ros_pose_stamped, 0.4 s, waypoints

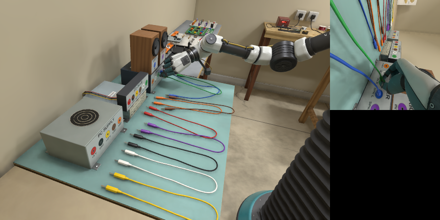R 661 -477 57, 75 -35 -56, 46 88 7, 0, tips 14 37 124, 16 56 125, 6 45 63, -10 43 56, -21 42 51. Base. Camera 776 351 464, -13 -80 -59, -99 12 6
pose: {position: {x: 0.6608, y: -0.4774, z: 0.0573}, orientation: {x: 0.228, y: 0.853, z: -0.081, w: 0.462}}
gripper: {position: 0.0000}
thumb: {thumb_x: 0.0139, thumb_y: 0.0366, thumb_z: 0.1241}
index: {index_x: 0.0163, index_y: 0.0555, index_z: 0.1246}
middle: {middle_x: 0.0065, middle_y: 0.0450, middle_z: 0.0629}
ring: {ring_x: -0.0098, ring_y: 0.0432, ring_z: 0.0562}
little: {little_x: -0.0214, little_y: 0.0416, little_z: 0.0509}
base: {forward: 0.0000, left: 0.0000, turn_left: 0.000}

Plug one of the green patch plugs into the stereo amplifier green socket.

pose: {position: {x: 0.6613, y: -0.4781, z: 0.0560}, orientation: {x: 0.228, y: 0.853, z: -0.081, w: 0.462}}
gripper: {position: 0.0068}
thumb: {thumb_x: 0.0140, thumb_y: 0.0310, thumb_z: 0.1242}
index: {index_x: 0.0171, index_y: 0.0607, index_z: 0.1249}
ring: {ring_x: -0.0100, ring_y: 0.0434, ring_z: 0.0561}
little: {little_x: -0.0211, little_y: 0.0409, little_z: 0.0513}
